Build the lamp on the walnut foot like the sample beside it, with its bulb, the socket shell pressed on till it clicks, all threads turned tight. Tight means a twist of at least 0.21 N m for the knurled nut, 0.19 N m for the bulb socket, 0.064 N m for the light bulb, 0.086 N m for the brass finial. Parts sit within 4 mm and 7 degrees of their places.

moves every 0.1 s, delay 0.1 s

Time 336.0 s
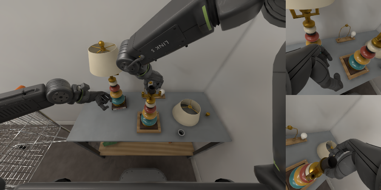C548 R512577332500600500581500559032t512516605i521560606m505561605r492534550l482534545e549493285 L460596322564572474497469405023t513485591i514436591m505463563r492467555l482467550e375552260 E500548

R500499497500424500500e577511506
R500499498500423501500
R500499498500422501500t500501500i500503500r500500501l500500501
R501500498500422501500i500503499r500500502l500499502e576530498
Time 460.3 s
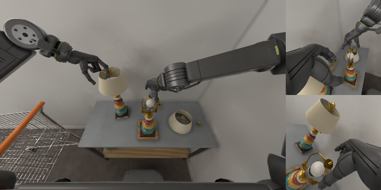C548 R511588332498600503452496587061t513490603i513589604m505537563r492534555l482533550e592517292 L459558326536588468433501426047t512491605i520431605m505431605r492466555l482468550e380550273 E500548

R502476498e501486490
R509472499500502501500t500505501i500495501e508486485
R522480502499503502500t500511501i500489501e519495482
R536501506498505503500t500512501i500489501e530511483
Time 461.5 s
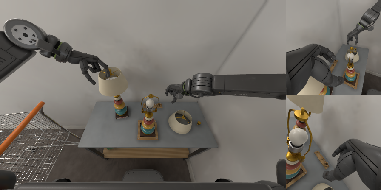C548 R544607337488599498466498594029t513510605i513566605m505537563r492533555l483533550e617541276 L459558326536588468433501426047t512491605i520431605m505431605r492466555l482468550e380550273 E500548

R553553501497509503500t500502500i500499500m500500499r499500500l499500500e518535474
R552554501498509503500t500503500i500498500e514530478
R551554501498508503500t500500501i500503500m500500501l500500501e510524482
R549555502499508503500t500501500e506524485
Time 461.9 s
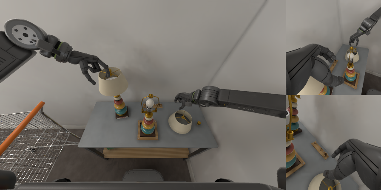C548 R558622338484599496474500597024t513513605i513563605m505536562r491533555l482533550e622551268 L459558326536588468433501426047t512491605i520431605m505431605r492466555l482468550e380550274 E500548

R548556502499508504500t500499500e504523490
R547557502499508504500t500500499
R546558503500508504500
R544558503500507503500
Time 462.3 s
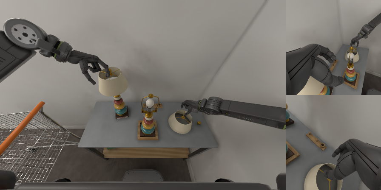C548 R573640339479598496482500598025t513513604i513565605m505536563r491533556l482533550e623558266 L459558326536588468433501426047t512491605i520431605m505431605r492466555l482468550e380550274 E500548

R542558504501507503500
R537551503501506503500
R531541503501505502500
R521528502
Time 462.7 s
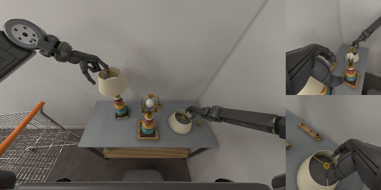C548 R587659340475597498490500600025t513513604i513565605m505536563r491533556l482533550e621565269 L459558326536588468433501426047t512491605i520431605m505431605r492466555l482468550e380550273 E500548

R512515501
R504506500500501500500
hold
hold
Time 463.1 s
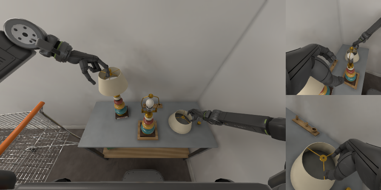C548 R590663341475597498492499600025t513513604i513565605m505536563r491533556l482533550e620566270 L459558326536588468433501426047t512491605i520431605m505431605r492466555l482468550e380550273 E500548

hold
R500499499
hold
R496503504
R488510514
R482518520
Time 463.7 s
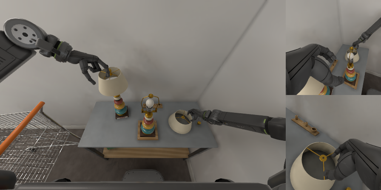C548 R589664342475597498492500600025t513513604i513565605m505536563r491533556l482533550e619567272 L459558326536588468433501426047t512491605i520431605m505431605r492466555l482468550e380550274 E500548

R482523521
R486526515
R492526509
R496521503
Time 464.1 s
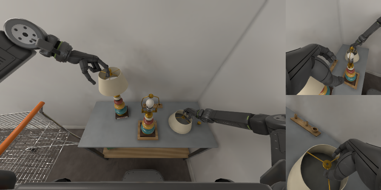C548 R584672348474597498492500600025t513513604i513565605m505536563r491533556l482533550e613574278 L459558326536588468433501426047t512491605i520431605m505431605r492466555l482468550e380550273 E500548

hold
R500506499
hold
Rt500505500i500495500
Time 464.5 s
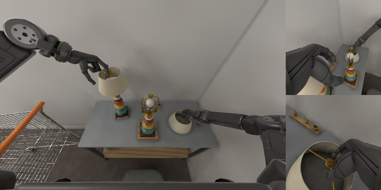C548 R584675348475597498492500600025t513513604i513565605m505536563r491533556l482533550e611577279 L459558326536588468433501426047t512491605i520431605m505431605r492466555l482468550e380550273 E500548

hold
hold
Rt500503500i500496500
Rt500503500i500496500
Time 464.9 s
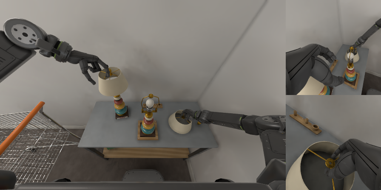C548 R584675348475597498492500600018t513518604i513560605m505536563r491533556l482533550e611577279 L459558326536588468433501426047t512491605i520431605m505431605r492466555l482468550e380550273 E500548

hold
Rt500503500i500496500
Rt500503500
Ri500496500
Rt500501500i500498500m500500499
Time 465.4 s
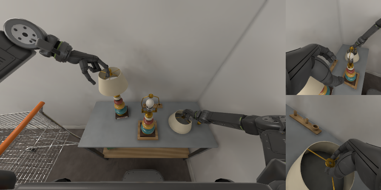C548 R584675348475597498492500600013t513521604i513556605m505536562r491533555l482533550e611577279 L459558326536588468433501426047t512491605i520431605m505431605r492466555l482468550e380550273 E500548

Rt500506499i500494498m500500498r501501498l500500498
Rt500510498i501491497m500500497r501500497l501500498
R500494499m500500497l501500498
R499485499t501510498i501491498m500500497r500500498l501500498
R500478499t501507499i501494499m500500497r500500498
R500476498t501504499i501497499r500500498l500500498
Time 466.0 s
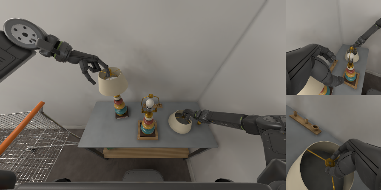C548 R584673348475597498492500600011t512522604i513555605m505537558r492534552l483533547e612575279 L459558326536588468433501426047t512491605i520431605m505431605r492466555l482468550e380550273 E500548

R500479498i501495499m500500498
Rt501505499i501494499r499501499l500501499
Rt501507499i501493499m500501498r499501499l500501499
Rt501508498i501492498r500501498l500501499
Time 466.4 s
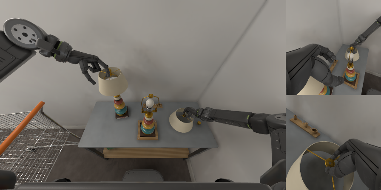C548 R584667348475597499492499600012t513521604i513555605m505537556r492534550l482534546e614571278 L459558326536588468433501426047t512491605i520431605m505431605r492466555l482468550e380550273 E500548

Rt501509498i501491498m500501498l500500498
Rt501510497i501490497r500501498l500500498
hold
Rm500500499l500501499
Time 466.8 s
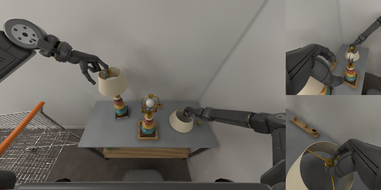C548 R584667348475597498492500600012t513522604i513555605m505538554r492535548l482534544e614571278 L459558326536588468433501426047t512491605i520431605m505431605r492466555l482468550e380550273 E500548

Rr500501499
R498498499
hold
hold
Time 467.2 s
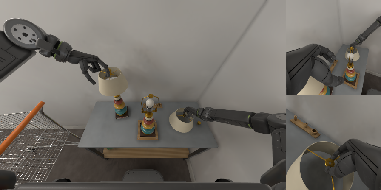C548 R584667348475597498492500600012t513522604i513555605m505538553r492536547l482535543e614571278 L459558326536588468433501426047t512491605i520431605m505431605r492466555l482468550e380550273 E500548

hold
hold
R497483498501501500500
R495466498501502500500
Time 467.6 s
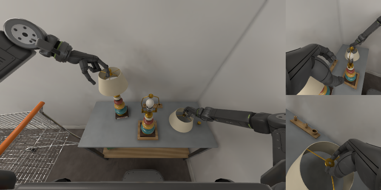C548 R584666348475597498492500600012t513522604i513555605m505538553r492536547l482535543e615571277 L459558326536588468433501426047t512491605i520431605m505431605r492466555l482468550e380550273 E500548

R494450498500503500500
R493442498500503500500
R492438498500504501500
R491437498500504501500
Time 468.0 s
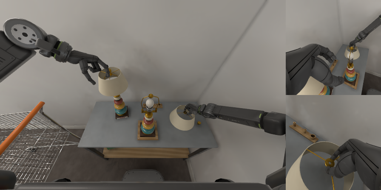C548 R582652348475597500495499600012t513522604i513555605m505538553r492536547l482535543e620562272 L459558326536588468433501426047t512491605i520431605m505431605r492466555l482468550e380550273 E500548

R491437498500504501500e511472484
R491437497499503501500
R491437497499503501500
R492437497499503501500
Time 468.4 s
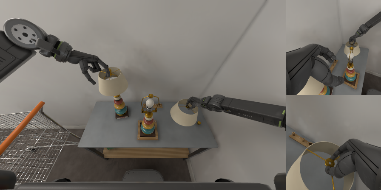C548 R580633348474597501500499600012t513522604i513555605m505538553r492536547l482535543e624554266 L459558326536588468433501426047t512491605i520431605m505431605r492466555l482468550e380550273 E500548

R492436498500504501500
R492436498
R491436498500503500500
R490437498
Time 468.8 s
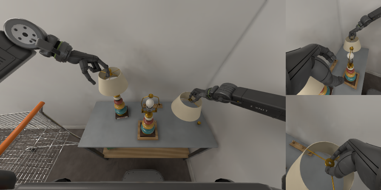C548 R577613348473596502503499600012t513522604i513555605m505538553r492536547l482535543e625550261 L459558326536588468433501426047t512491605i520431605m505431605r492466555l482468550e380550274 E500548

R487438497
R484439497500499501500e498484502
R480440496500497501500e496482506
R476441495499495501500
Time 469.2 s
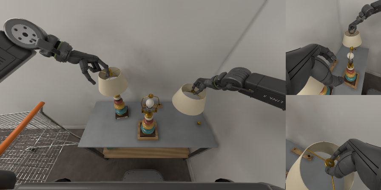C548 R573594348473596502504499600012t513522604i513555605m505538553r492536547l482535543e625546260 L459558326536588468433501426047t512491605i520431605m505431605r492466555l482468550e380550273 E500548

R471443493499492500500
R467445492499490500500
R463448491500487500500
R460451491500485500500
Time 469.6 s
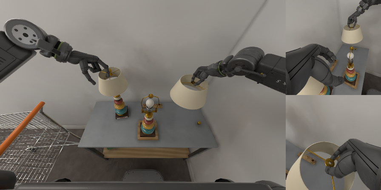C548 R564576346473596499496500600012t513522604i513555605m505538553r492536547l482535543e623540264 L459558326536588468433501426047t512491605i520431605m505431605r492466555l482468550e380550273 E500548

R457455490500482500500
R454457489500481500500e483475522
R453458489499480500500
R452459489500480500500
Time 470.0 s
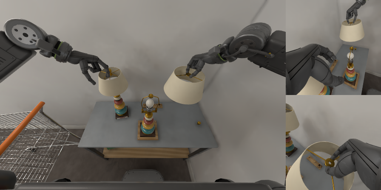C548 R551562343474596494478500597012t513522604i513555605m505538553r492536547l482535543e619533270 L459558326536588468433501426047t512491605i520431605m505431605r492466555l482468550e380550273 E500548

R450463487500479500500
R447469485500478500500
R445479482501477500500
R443490479501477501500e475488525
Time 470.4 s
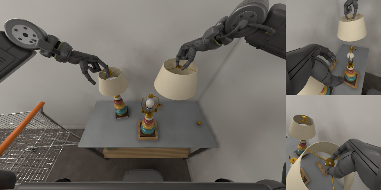C548 R533550339478597487453501588012t513522604i513555605m505538553r492536547l482535543e612526278 L459558326536588468433501426047t512491605i520431605m505431605r492466555l482468550e380550273 E500548

R443502477501477502500e477493524
R446511477501478502500e478497523
R455523480502481502500e483504521
R466534484501486502500
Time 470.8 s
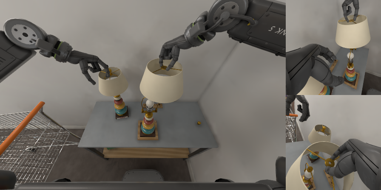C548 R516552332480597483433499575012t513522604i513555605m505538553r492536547l482535543e605524285 L459558326536588468433501426047t512491605i520431605m505431605r492466555l482468550e380550273 E500548

R480542490501491501500
R491548494
R498549497
R501549498500500501500e503518504
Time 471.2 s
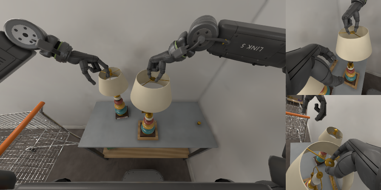C548 R511565330481597483428498569012t513522604i513555605m505538553r492536547l482535543e604530289 L459558326536588468433501426047t512491605i520431605m505431605r492466555l482468550e380550273 E500548

R501544498
R501537498
R500525498
hold
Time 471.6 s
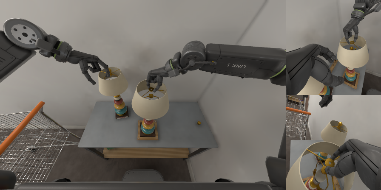C548 R511578330480596482428498569012t513522604i513555605m505538553r492536547l482535543e605534290 L459558326536588468433501426047t512491605i520431605m505431605r492466555l482468550e380550273 E500548

Rt500508499i501492498
Rt500507499i501493498
Rt500508499i501492498
Rt500510498
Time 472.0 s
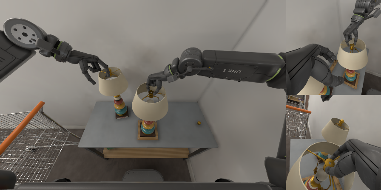C548 R511580330480596482428498569012t512521605i513555605m505538553r492536547l482535543e605534290 L459558326536588468433501426047t512491605i520431605m505431605r492466555l482468550e380550273 E500548

Ri501491497
Rt501510497
R501499499
R502499499
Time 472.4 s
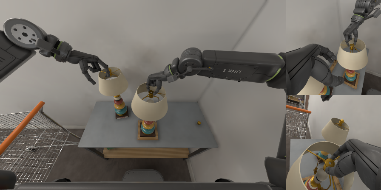C548 R511580330480596482428498569012t512522604i513555605m505538553r492536547l482535543e605534290 L459558326536588468433501426047t512491605i520431605m505431605r492466555l482468550e380550273 E500548

hold
hold
hold
hold
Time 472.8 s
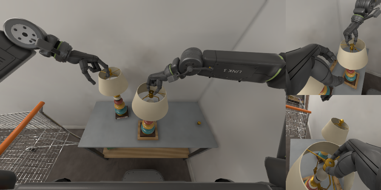C548 R511580330480596482428498569012t512522604i513555605m505538553r492536547l482535543e605534290 L459558326536588468433501426047t512491605i520431605m505431605r492466555l482468550e380550273 E500548

R501501499
R501502499
R501505499
R501507499
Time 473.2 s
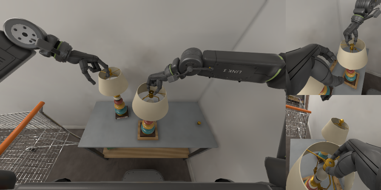C548 R511581330480596482428498569012t512522604i513555605m505538553r492536547l482535543e605535290 L459558326536588468433501426047t512491605i520431605m505431605r492466555l482468550e380550273 E500548

R501509499
R501510499
hold
hold
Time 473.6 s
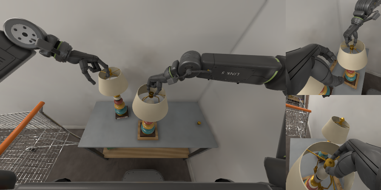C548 R511584330480596482428498569012t512522604i513555605m505538553r492536547l482535543e605536290 L459558326536588468433501426047t512491605i520431605m505431605r492466555l482468550e380550273 E500548

hold
hold
hold
R500503499
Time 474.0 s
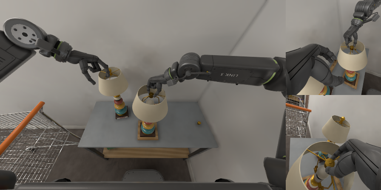C548 R511584330480596482428498569012t512522604i513555605m505538553r492536547l482535543e605536290 L459558326536588468433501426047t512491605i520431605m505431605r492466555l482468550e380550273 E500548

R500506499
R500507499
Rt501507498i501493498
Rt500502500i500498500
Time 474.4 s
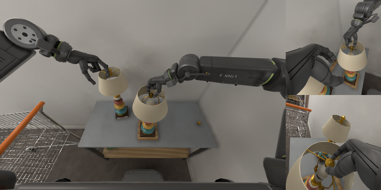C548 R511586330480596482428498569012t512522604i513555605m505538553r492536547l482535543e605537290 L459558326536588468433501426047t512491605i520431605m505431605r492466555l482468550e380550273 E500548

Rt500499500i500501500
Rt500499500i500501500
Rt500498500i500502500
Rt500498500i500502500
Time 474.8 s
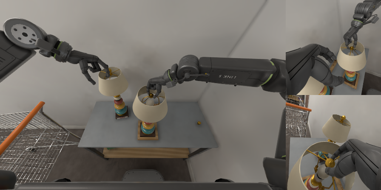C548 R511586330480596482428498569015t512520604i512557605m505538553r492536547l482535543e605537290 L459558326536588468433501426047t512491605i520431605m505431605r492466555l482468550e380550273 E500548

Rt500495500i500506500m500500501r500499501l500500501
Rt500494500i500507500m500499505r500499504l500499503
Ri500506500m500500505r500499503
Rm500500505r500499506l501499504
Rm500500505r500499504l500500503
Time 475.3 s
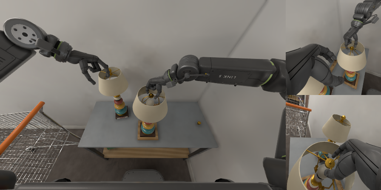C548 R511587330480596482428498569024t512514604i512564605m505537558r492535551l482534546e605537290 L459558326536588468433501426047t512491605i520431605m505431605r492466555l482468550e380550273 E500548

Rt501499500m500499504r500499504
Rl500500501
Rl501499502
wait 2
R502489500
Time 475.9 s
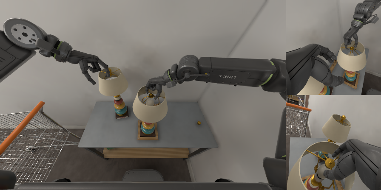C548 R511586330480596482428498569025t513513604i512565605m505536562r492533556l482533550e605537290 L459558326536588468433501426047t512491605i520431605m505431605r492466555l482468550e380550273 E500548

R504479502
R506470504
R507467504
R507470504e501489496
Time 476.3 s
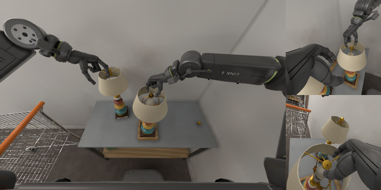C548 R512581331480596483428498569025t513513604i512565605m505536562r492533556l482533550e605535289 L459558326536588468433501426047t512491605i520431605m505431605r492466555l482468550e380550273 E500548

R506476503
R504485501
hold
hold
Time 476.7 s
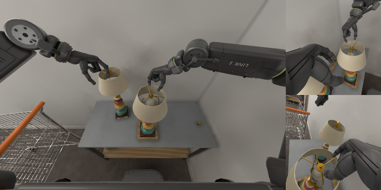C548 R514574333480596482428498569025t513513604i512565605m505536562r492533556l482533550e606533288 L459558326536588468433501426047t512491605i520431605m505431605r492466555l482468550e380550273 E500548

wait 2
Ri500501500
Rt500497501i501504501m500500504
Rt500490501i503512501m499504519
Rt500483500i504518500m499523536
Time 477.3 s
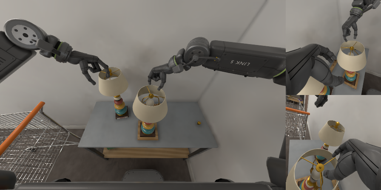C548 R514573333480596482428498569028t513511605i513568606m505536565r492533556l482533550e606533288 L459558326536588468433501426047t512491605i520431605m505431605r492466555l482468550e380550273 E500548

Rt500481498i505517498m500544536
Rt500486498i505511498m501546521
Rm501529505
Rm501514500
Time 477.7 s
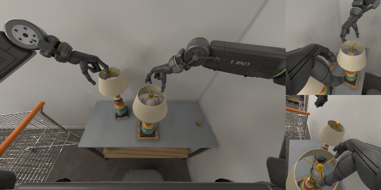C548 R514574333480596482428498569081t513491604i519588605m505581606r492533556l482533550e606533288 L459558326536588468433501426047t512491605i520431605m505431605r492466555l482468550e380550273 E500548

hold
Rm500503500
R503500500500501500500t500502501i500495501m500497500
R517504503501506498500t500508501i500489501m500490500
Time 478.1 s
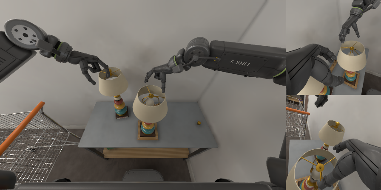C548 R514574333480596482428498569081t513490603i520587605m505589605r492533556l482533550e606533288 L459558326536588468433501426047t512491605i520431605m505431605r492466555l482468550e380550273 E500548

R534510508501512496500t500512501i500486500m500488500
R551518511502517495500t500511501i500489500m500488500
R562524513502520494500i500489500m500488500
R567530512502520494500t500504499i500495500m500488500e526512469
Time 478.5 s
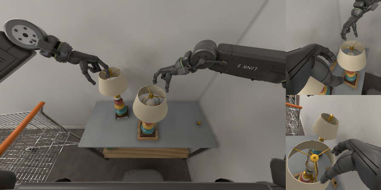C548 R527578336482597487439500579056t513503606i520571605m505573605r492533556l482533550e612536282 L459558326536588468433501426047t512491605i520431605m505431605r492466555l482468550e380550273 E500548

R567535511502519493500t500504498i500495500m500495500e525515469
R565540509502517493500t500507499i500496500m500495500e522518471
R562544507502515494500t500509500e520521472
R559549505501513495500t500503500i500497500m500496500
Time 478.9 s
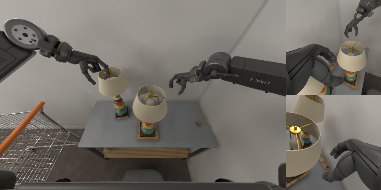C548 R547590340486599492456501590042t513510605i520565605m505565605r492533556l482533550e620541272 L459558326536588468433501426047t512491605i520431605m505431605r492466555l482468550e380550273 E500548

R556552502502511495500t500501500i500499500m500499500
R553555500502510496500t500501500i500499500
R551557498502508496500t500506499i500497499m500498499r500501499l500500499
R550559497502507496500t500502500i500501500m500501500r500501500l499500500
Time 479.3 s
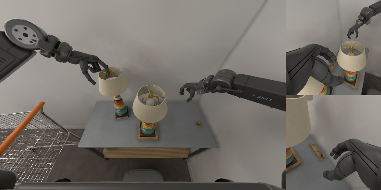C548 R566609341490599495467501595036t513514604i520562605m505563605r492534555l482533550e624548264 L459558326536588468433501426047t512491605i520431605m505431605r492466555l482468550e380550273 E500548

R550559496502507496500t500501500i500501500l500500501
R549559496502508497500l500500501
R549559496502508497500
R549559496501509497500
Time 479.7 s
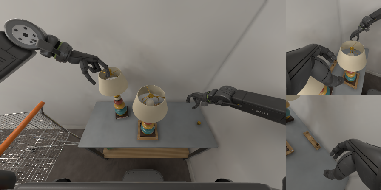C548 R580626340492600497474501597038t513514604i520564605m505564605r492534556l482533550e626554259 L459558326536588468433501426047t512491605i520431605m505431605r492466555l482468550e380550273 E500548

R550559496501510497500r500499500e499512502
R550558496501511497500e497512507
R550557496501511497500
R550557496501512497500
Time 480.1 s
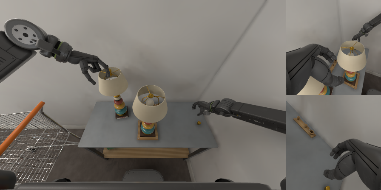C548 R596644339495600499485501599038t513514604i520564605m505564605r492533556l482533551e625557260 L459558326536588468433501426047t512491605i520431605m505431605r492466555l482468550e380550274 E500548

R550557496501513497500
R550557496501514497500
R550557496501514497500
R550556496501515497500
